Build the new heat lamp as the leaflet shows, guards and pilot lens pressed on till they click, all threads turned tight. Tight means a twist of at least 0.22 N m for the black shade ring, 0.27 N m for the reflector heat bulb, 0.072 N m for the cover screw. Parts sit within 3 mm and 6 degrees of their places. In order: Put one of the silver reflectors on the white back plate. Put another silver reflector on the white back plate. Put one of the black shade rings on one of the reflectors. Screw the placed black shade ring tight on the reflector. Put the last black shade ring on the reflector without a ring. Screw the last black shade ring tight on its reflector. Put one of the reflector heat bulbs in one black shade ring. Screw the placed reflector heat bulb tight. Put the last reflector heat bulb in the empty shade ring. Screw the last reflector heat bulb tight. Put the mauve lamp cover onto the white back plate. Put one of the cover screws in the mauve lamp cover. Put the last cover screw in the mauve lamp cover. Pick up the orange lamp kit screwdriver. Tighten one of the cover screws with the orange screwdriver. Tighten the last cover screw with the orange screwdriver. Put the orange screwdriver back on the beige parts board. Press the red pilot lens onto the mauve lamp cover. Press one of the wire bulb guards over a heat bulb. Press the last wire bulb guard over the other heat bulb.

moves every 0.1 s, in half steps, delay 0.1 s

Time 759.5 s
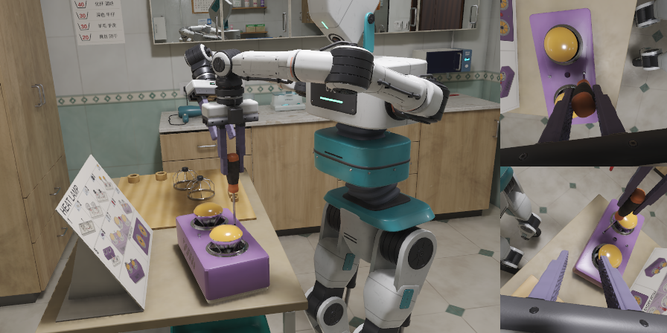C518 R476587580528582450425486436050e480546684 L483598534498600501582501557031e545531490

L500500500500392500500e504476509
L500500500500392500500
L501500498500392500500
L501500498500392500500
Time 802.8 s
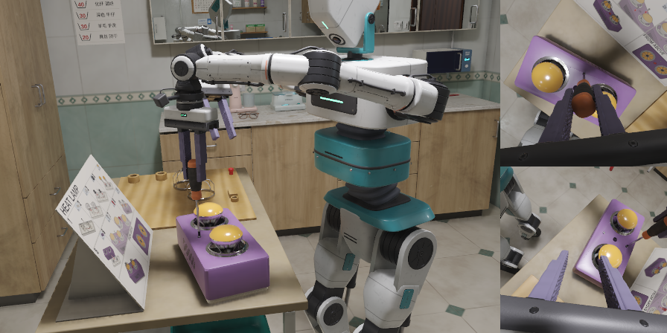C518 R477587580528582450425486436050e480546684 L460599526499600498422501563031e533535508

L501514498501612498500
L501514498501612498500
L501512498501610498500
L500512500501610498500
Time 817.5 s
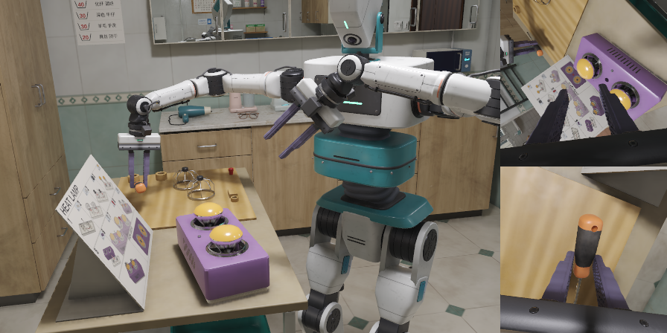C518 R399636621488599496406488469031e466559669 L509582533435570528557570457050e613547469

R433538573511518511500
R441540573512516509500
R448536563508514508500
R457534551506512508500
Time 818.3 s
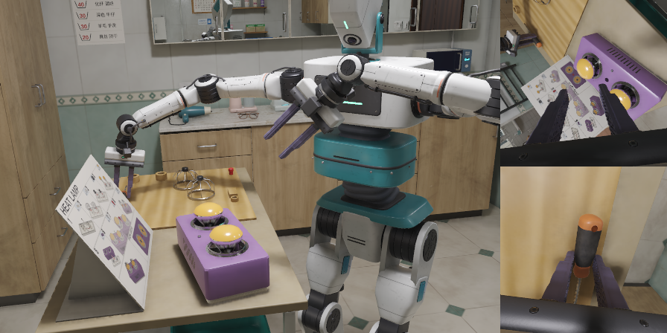C518 R379654645480597511403481485031e460563658 L509582533435570528557570457050e613547469

hold
hold
hold
R500502500
R500506500
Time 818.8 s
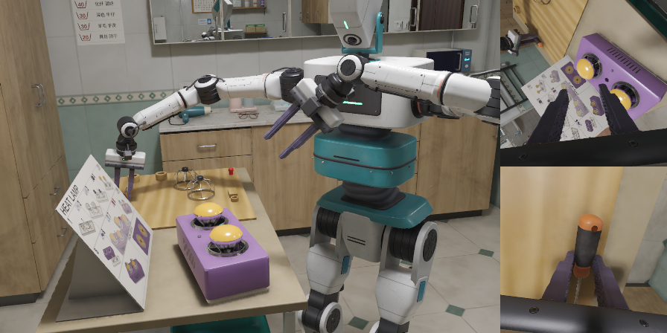C518 R379654645479597511403481485031e460563658 L509582533435570529557570457050e613547469

R500508500502502501500
R500508500
R500508500
R500508500
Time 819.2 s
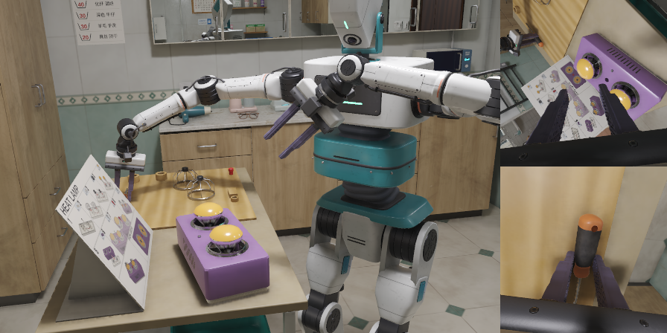C518 R379656645479597512403481486031e460564658 L509582533435570529557570457050e613547469

hold
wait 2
R500500500
hold
hold
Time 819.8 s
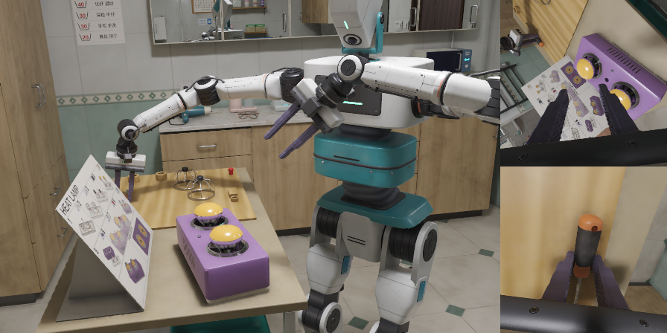C518 R379657645479597512403481486031e460564657 L509582533435570529557570457050e613547469

hold
R500502500500500500515
hold
hold
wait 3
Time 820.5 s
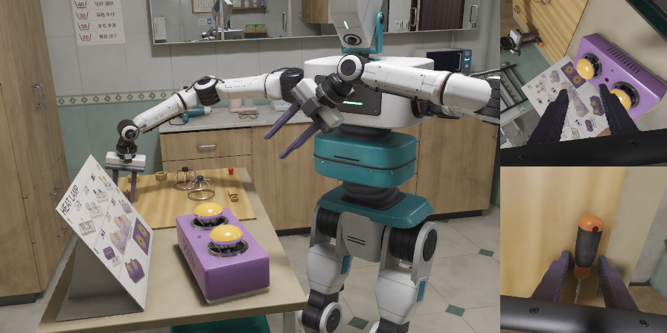C518 R379657645479597512403481486046e460564657 L509582533435570528557570457050e613547469

R500492500
R504476499
R509460496
R510450494
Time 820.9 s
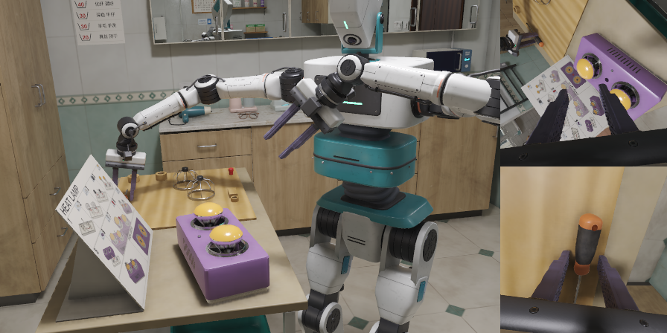C518 R380652644479597512403481486046e461562660 L509582533435570529557570457050e613547469

R507442496
R502432499
R500430500
R500442500
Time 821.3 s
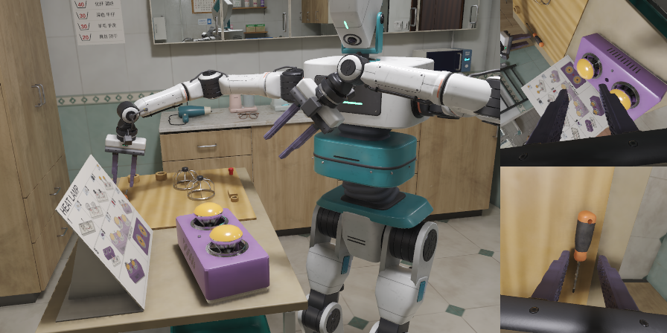C518 R381639644479597512403481486046e463560664 L509582533435570529557570457050e613547469

R501462498
R500482500
hold
hold
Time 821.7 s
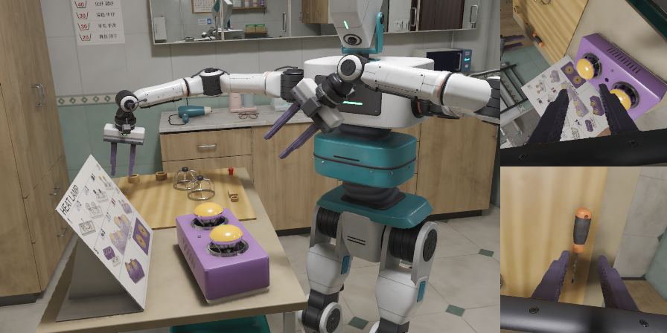C518 R381632644479597512403481486046e464558665 L509582533435570529557570457050e613547469

hold
B500500494
B500500483
B500500468
R501502504 L499500504 B500500455
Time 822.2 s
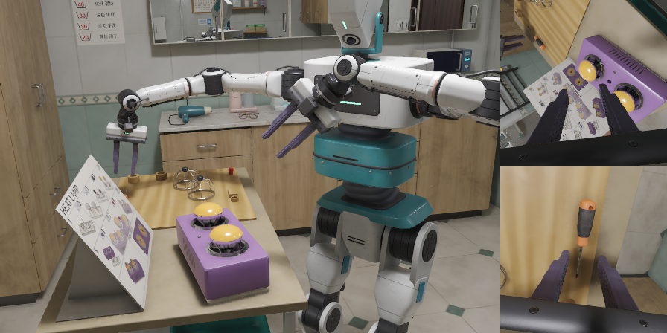C518 R383632651480597513402481489046e465558668 L507582536436570531555570455050e610547469

R500502506 B500500445
B500500437
B500500431
R502500501 B500500429
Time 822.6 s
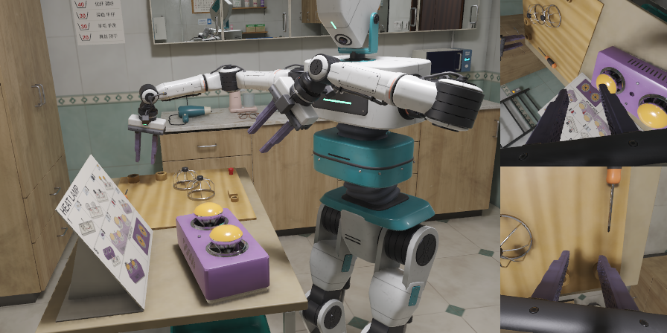C518 R396632687482597516402481507046e479558687 L498582551442570542546570446050e589547466

B500500430
L500500500 B500500433
B500500440
B500500450
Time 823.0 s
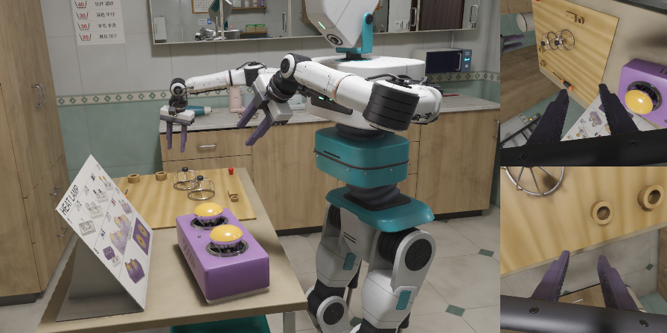C518 R420633725486597519406481527046e501558707 L490582570453570553534570437050e561547468

R499498498 B500500461
B500500474
R497500497 B500500488
R497500497 L501500496
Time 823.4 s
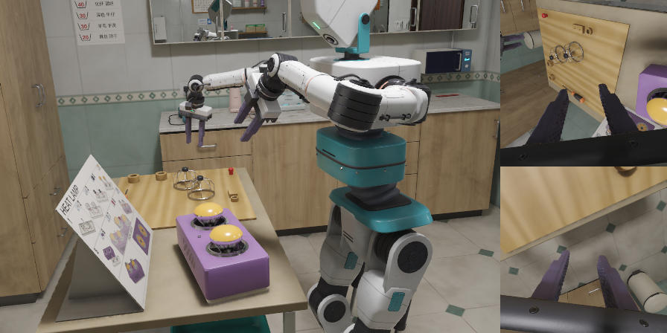C518 R435632741488597520409481537046e517558717 L488582580459570558527570434050e544547473

hold
L500500500
L499500502
hold
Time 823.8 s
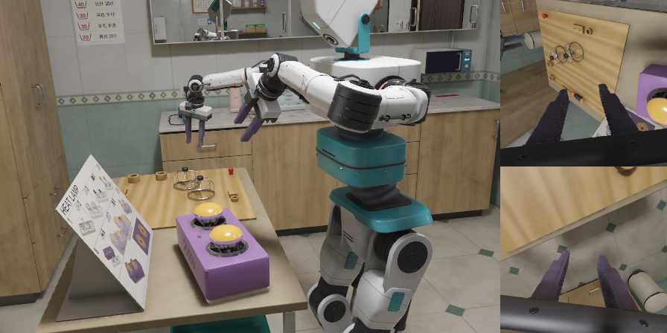C518 R434632741488597521409481537046e516558717 L488582580458570558527570434050e545547472

hold
R503500495499514504500 L493496480505488497500
R505502489497528510500 L488494460512476493500
R508502486499532512500 L488492451515470492500
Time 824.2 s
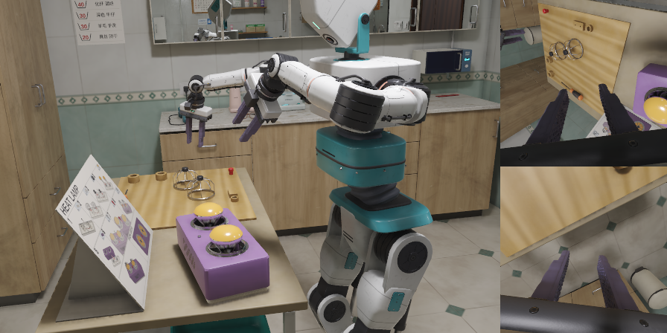C518 R435633740487597521414478547046e518558718 L487582576455569557535572440050e548548470

R510502484499534512500 L487492449515470492500
R510504486497534512500 L485492448515470492500
R510504486497534512489 L487494447515468490500
R510504484496534514500 L489494447515468490500
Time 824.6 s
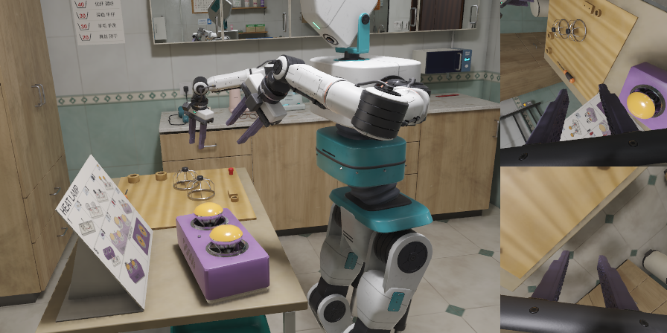C518 R437633736484596524432472567046e522559720 L484580564447566553552575459050e557550464

R511504482498534514500 L491494448513468491500
R512504485499536512500 L491494448513468491500
R512502485497536512500 L493494448515470492500
R515502483497534512500 L493494448515470492500
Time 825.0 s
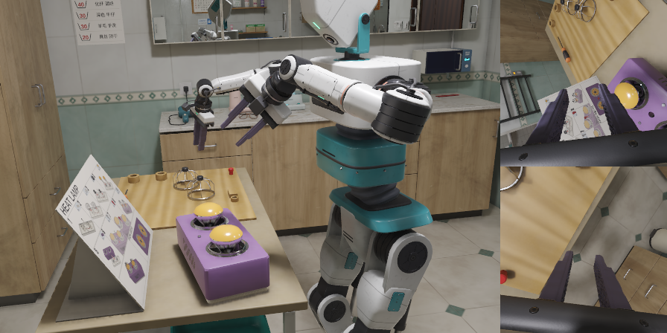C518 R439634733481594527456467583035e526559722 L482579552439564546565574482050e565551461

R517504482497534512500 L495494449515468492500e533494492
R517504484497534512500 L496494451515468492500
R517504484497534512500 L498496452515470492500
R515504481497534512500 L499496450513470491500
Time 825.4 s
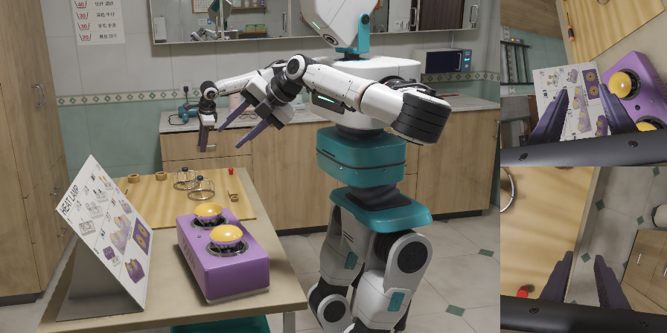C518 R443635729480593530479466592035e529559723 L481577543434564539570571504050e571551459

R517504484497536512500 L499496448513468489500
R519504484497536512500 L501496451515468490500
R519504484499534512500 L502498453515468492500
R521502483499534512500 L503498451515468492500
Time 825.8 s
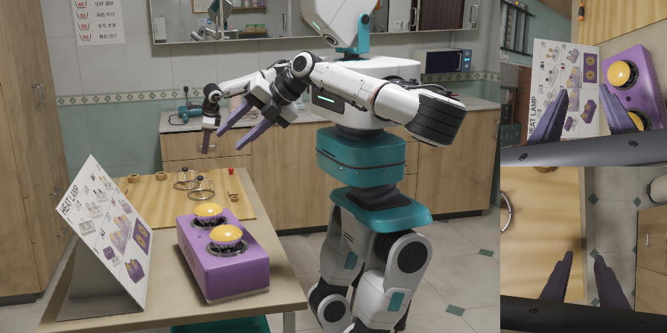C518 R447636725480592534511467594035e531559723 L482577530430565529571563532050e579551458

R521504483497536512500 L503496451515470492500
R521504483497536512500 L504496453513470491500
R523504483497534512500 L506498454513468491500
R523504483497534512500 L506498454515468492500
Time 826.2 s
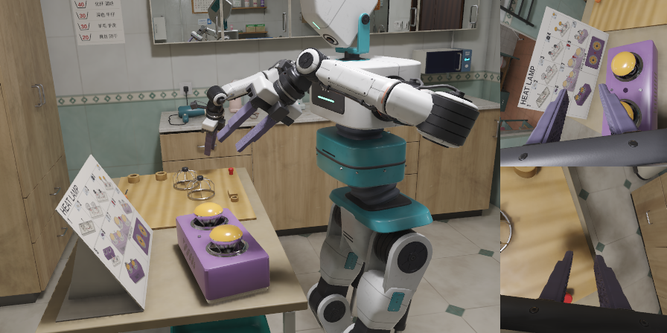C518 R452636721481591538538471588035e533559724 L483576520428567519564553555050e583552457

R523504483497534512500 L508498455515468492500
R525504484499534512500 L510498455515468490500
R525504484499536512500 L510498455515470490500
R527504484497536512500 L509498457513470491500
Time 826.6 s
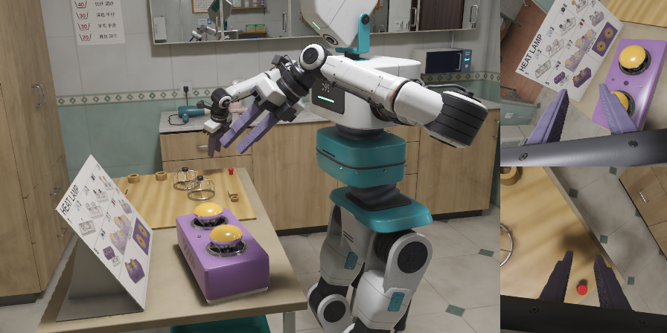C518 R457637718482589541560477577035e534559724 L484575511430570511554542573050e586552457

R527504484497534512500 L509500457513468491500e511494499
R529504485497534512500 L511500458515468492500e508492502
R529504485497534512500 L513498458515468492500e508496500
R529504485497536512500e502508501 L515500459515470492500e508496500
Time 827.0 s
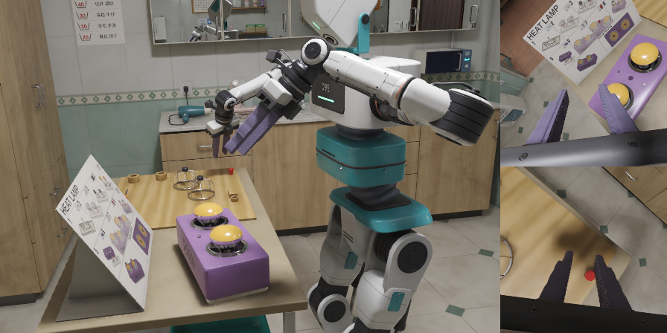C518 R464638714485589544582486556035e535558724 L487575500433575501534529589050e589551457

R529506485499536512500 L515500460515470490500
R531504485499534512500 L512500462513468489500
R532504488497534510500 L514500462513468491500
R530504489497532510500 L516500463515470492500
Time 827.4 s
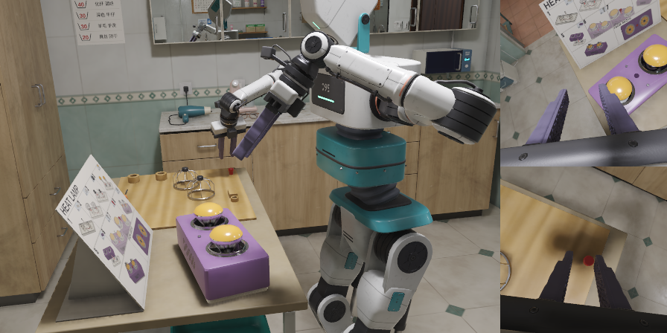C518 R470639711489588546594494535035e535560724 L490575492439579496516518597050e589550457

R525504490497528510500 L516500463515470492500
R516502494498516506500 L516500463513468491500
L517502467513468491500
L516502471513472491500
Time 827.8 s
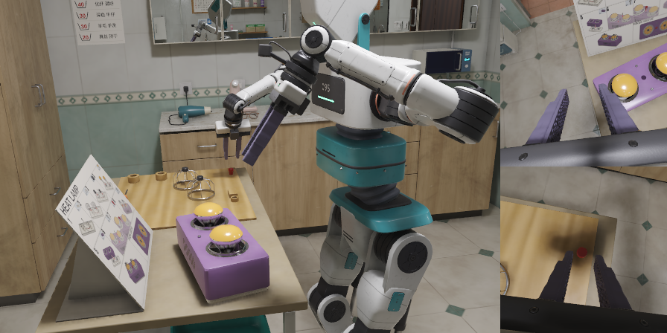C518 R474639710491588546598500519035e536559725 L494575483447584490490505599050e590550457

L513500475512476493500
L507500483507486496500
hold
hold
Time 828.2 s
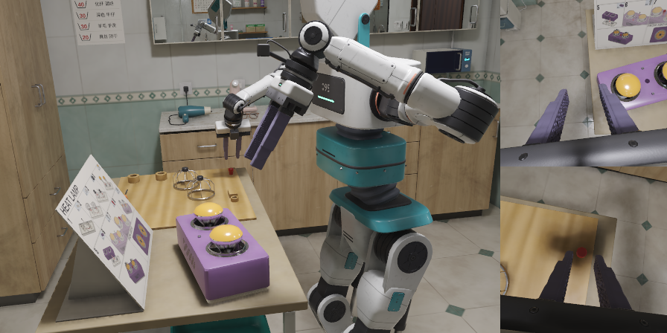C518 R474639710491588546598500519035e536559725 L496575480451586490479499598050e590550457

L499500502498500499500
hold
hold
R496520507
